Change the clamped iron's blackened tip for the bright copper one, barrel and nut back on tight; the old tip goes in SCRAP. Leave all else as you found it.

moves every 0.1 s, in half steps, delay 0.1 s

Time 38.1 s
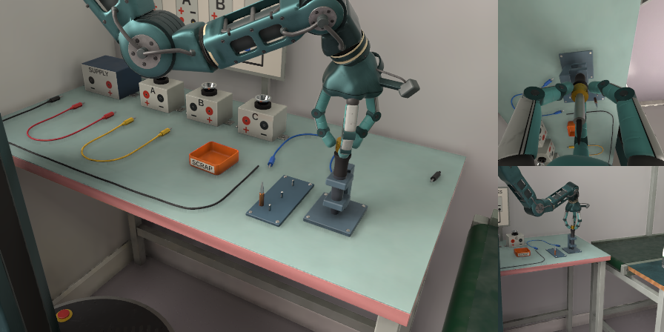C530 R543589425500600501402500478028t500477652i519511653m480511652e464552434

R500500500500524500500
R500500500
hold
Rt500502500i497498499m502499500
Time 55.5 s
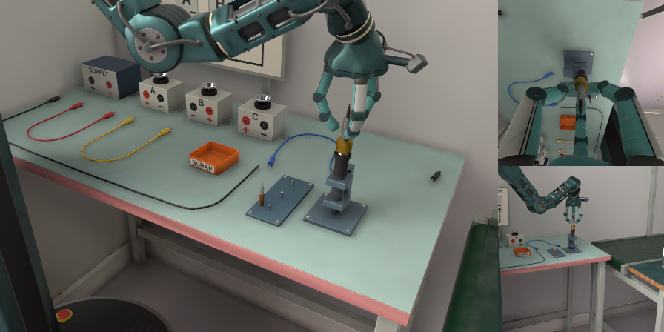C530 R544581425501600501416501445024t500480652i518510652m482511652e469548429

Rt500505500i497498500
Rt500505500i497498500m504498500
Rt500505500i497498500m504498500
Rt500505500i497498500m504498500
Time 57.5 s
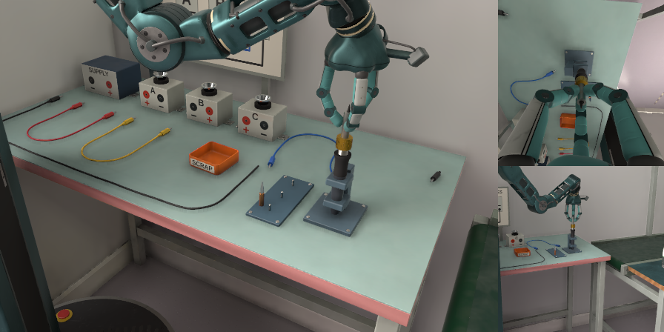C530 R544579425501600501416501445009t500489653i511507652m488507652e470547429

R497498499500476500500i490495495m511495494
R497498499500466500500i490495495m511495495
R499498498500462500500i490495495m511495495
R499496498500462500500i490495495m511495495
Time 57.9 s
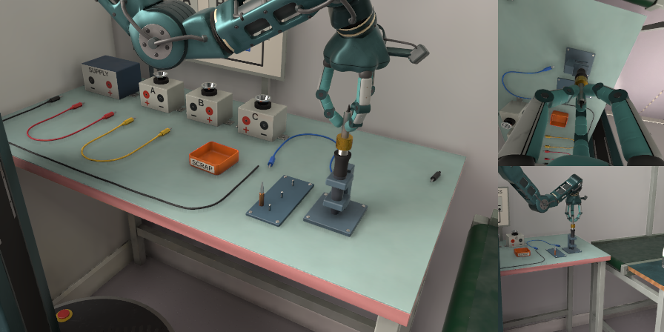C530 R544579425501600501428501430008t500489652i511507652m489507652e471546428

R498496501500468500500i491496495m511495494
R498498501500482500500i491496495m511495494
Rt500508496i492497496m510496495
R499500498t500507497i494497497m508497496
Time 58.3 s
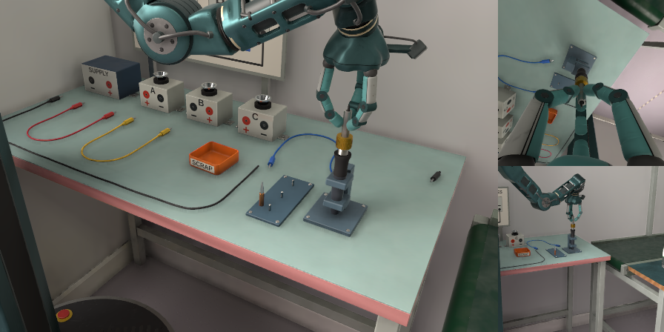C530 R544578425501600500443501418008t500489652i512507652m489507652e473543427

Ri494497497m508497496
R499498498i492497496m509497495
R499488498i494497497m508498496
R499476498i494498497m508498496
R499460498t500508496i493497496m510497495
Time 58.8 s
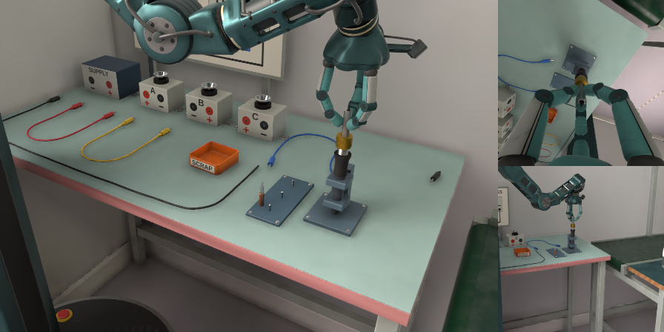C530 R544577425500600501442501418009t500489653i512507652m488507652e474543426

R497446499500504500500i493497497m510497496
R499428498500512500500t500507497i493498497m509498496
R497418503500520500500i493497497m509498496
R483418524500526500500i492497496m511497495
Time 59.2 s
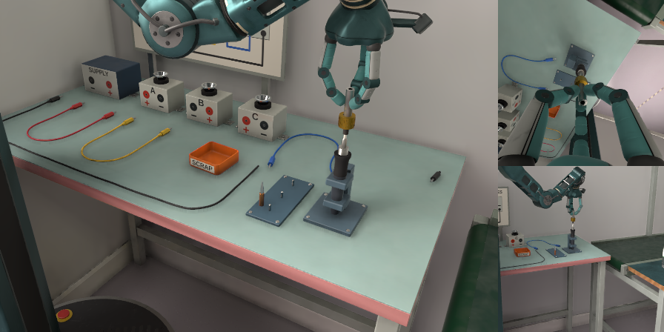C530 R543564424501600500438501422009t500489652i512507652m488507652e477539426

R467432549501530502500t500508496i491496496m512497495
R451462572499526503500t500509496i490496495m513496494
R440496585499520503500t500509495i490496495m513496494
R445536579500512500500i489496495m513497494
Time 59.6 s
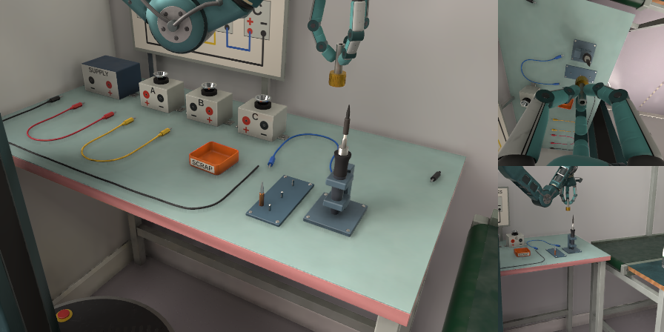C530 R537552434501600500425501434008t500490652i512507652m489507652e477541431

R456568564i489496495m513497494
R469592542501498502500i489496495m513497494
R481604524501494502500t500505497i492497496m510499495
R494610511500488500500i492497496m510499496
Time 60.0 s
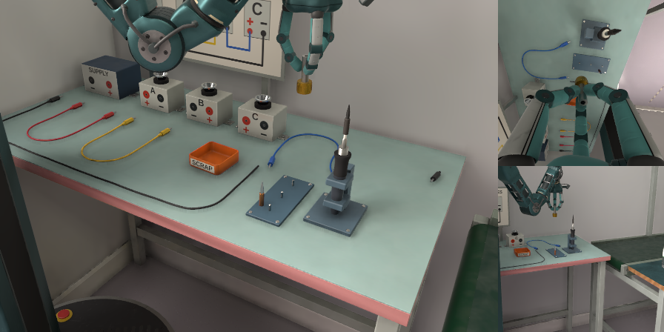C530 R527565448500600500422500438008t500490652i512507652m489507652e464552440

R498612505500482500500i491497495m510498495
R499612503502480499500t500507497i490496495m511498495
R500606500502480499500t500508496i489496495m513497494
R500592500499484498500i489496495m513497494
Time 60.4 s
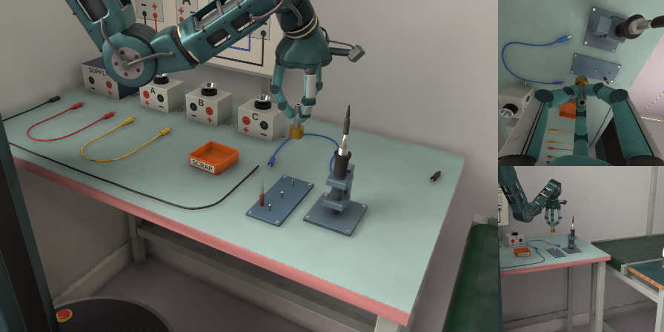C530 R526592450500600501431500428008t500489652i512507652m488507652e452559440

R500576500499490498500i489496495m513497494
R500554500500494500500i489496494m513497493
R499532498i489496494m513497493
R500514500t501507497i491497496m512498495
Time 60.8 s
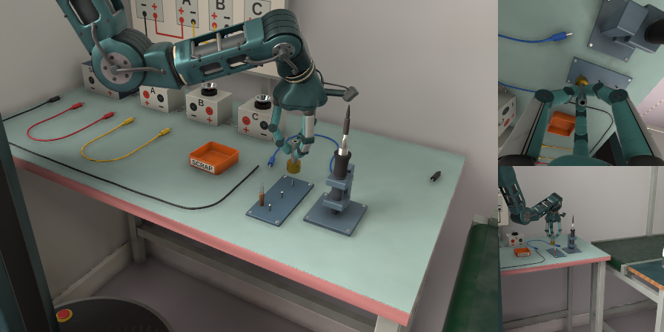C530 R526607449499600500436500423008t500489652i512507652m489507652e450560440

Rt501505498i493499497m509499496
Ri492498497m509499496
Ri492498496m510498496
Ri491498496m510498496
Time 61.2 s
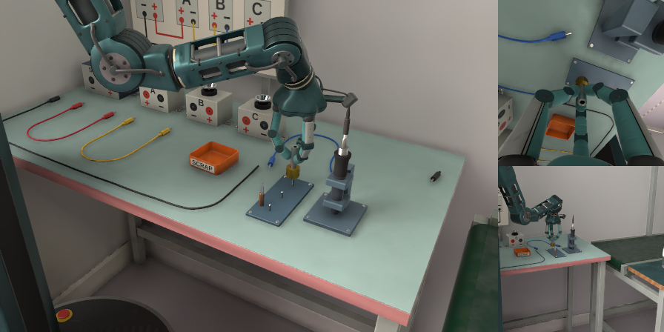C530 R526608449500600500436500423009t500489652i512507652m488507652e450560440

Rt501506497i491498496m509498496
Rt501506497i492498496m510498496
R500498500t501506497i492498496m510498496
Rt501506497i492498496m510498495
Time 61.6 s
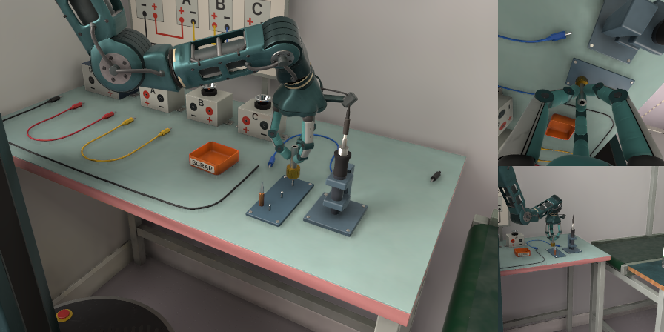C530 R526608449500600500436500423009t500489652i512507652m488507652e450560440

Rt501506497i492498496m510498495
Ri492498497m510498496
Rt501506497i491498496m509498496
R501502502t501506497i491498496m509498496
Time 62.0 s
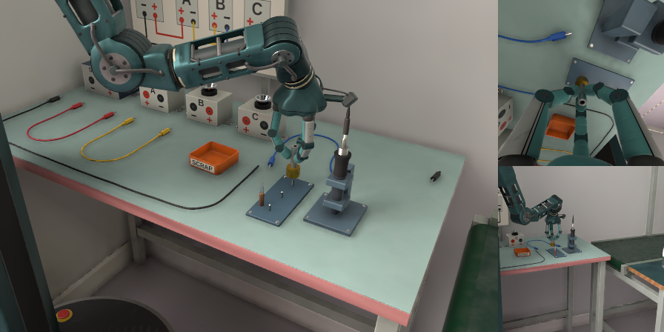C530 R526608449500600500436500423009t500489652i512507652m488507652e450560440

R503508503i491498497m510498496
R503514503i491498497m510498496
R501516502499500498500i491498497m510498496
R498520501t501505498i491498496m510498496
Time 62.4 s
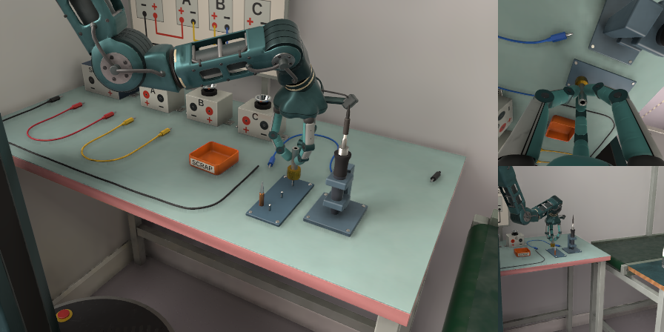C530 R527610450500600500436500423009t500489652i512507652m488507652e450560441

R500520500t501505498i491498496m510498496
R500520500i491498496m510498496
R500518500t501506497i491498495m510498495
R500518500t501506497i491498495m510498495
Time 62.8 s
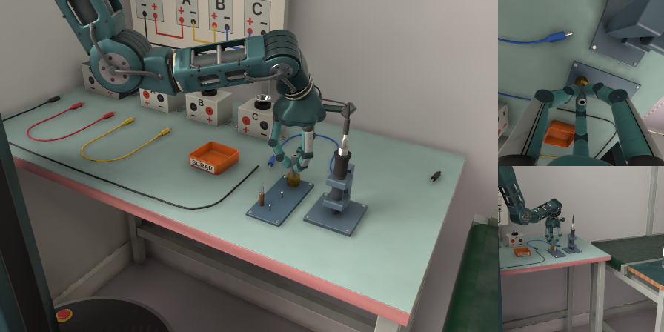C530 R527614450500600500436500423009t500489652i512507652m488507652e449560441

R500516500t501506497i491498496m510498495
R500512500t501506497i491498496m509498495
Rt501506497i491498496m509498496
Rt501505497i491498496m509498496
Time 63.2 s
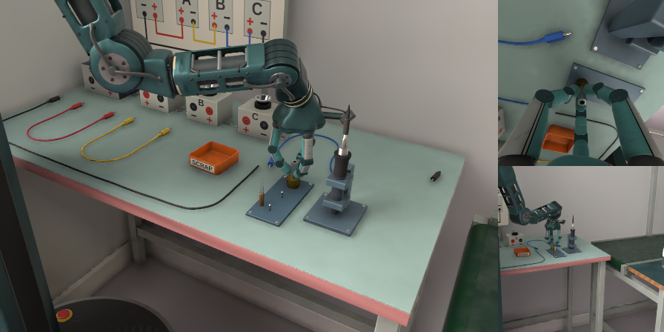C530 R527618450501600500436500423008t500489652i512507652m488507652e449560441

Rt501505497i491498496m509498496
Ri491498496m510498496
R500500500t500503499i496499498m505499498
Rt500500501i500500501m500500501
R500494500t500499500i501500500m499500500
R500488500t500499500i501501500m499501500
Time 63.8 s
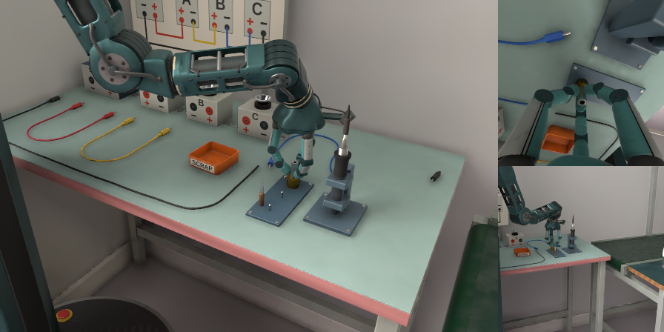C530 R527617450501600500436500423011t500488653i513507653m487507653e449561441

R500480500t500498499i502501499m498501499
R500472500t500497499i503501499m498501499
R500458500t500494500i504502500m496502500
R500440500i502501501m498501501
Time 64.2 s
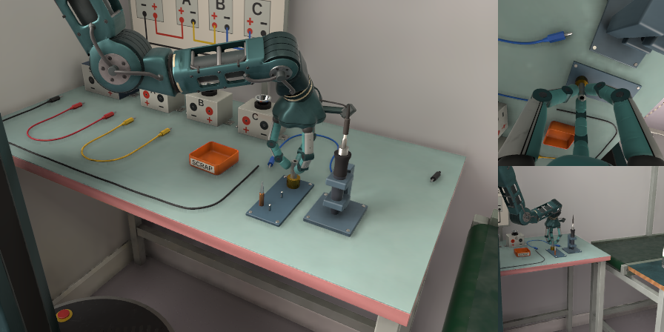C530 R526612450500600500436500423015t500485652i515508652m486508652e449560441

R500422500
R500408500
R500400500
R501398497
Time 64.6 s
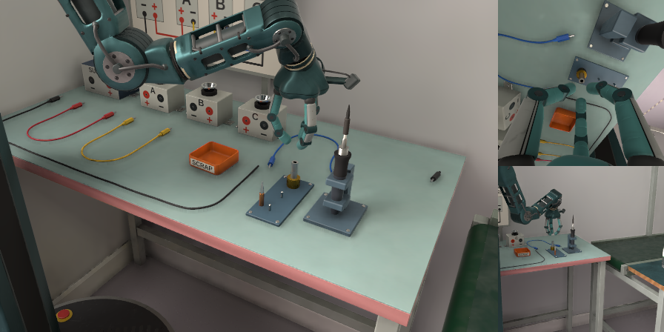C530 R526597450501600500436501423021t500481652i516509653m484509653e452559440

R503398492m499500500
R509398486
R518404474
R529416459
